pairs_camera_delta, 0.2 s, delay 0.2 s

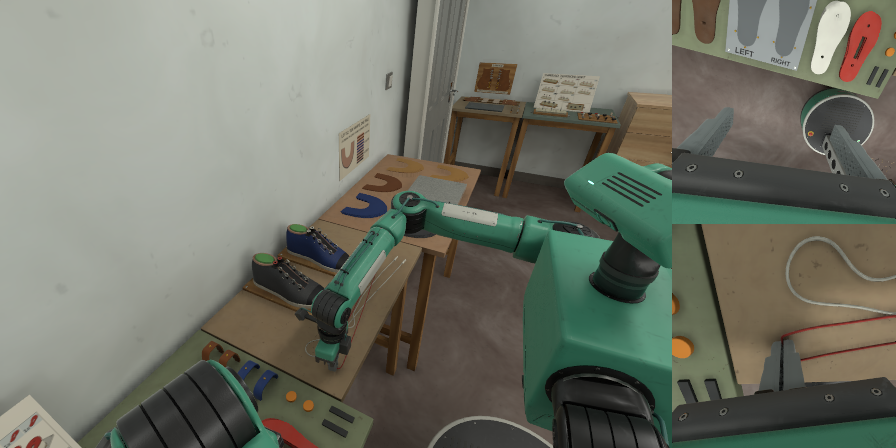R -7 371 898, 2 84 54, 35 -51 79, 1. L -94 316 343, 2 84 54, 40 -50 76, 110. Base. Camera 817, -2 -84 -54

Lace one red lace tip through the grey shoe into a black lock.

R: position x=-1 y=-1 z=+0 grip=-1 | L: position x=+0 y=+0 z=+0 rotation rx=+0.0 ry=+0.0 rz=+0.1 | base forward=+0 left=+0 turn_left=+0.0
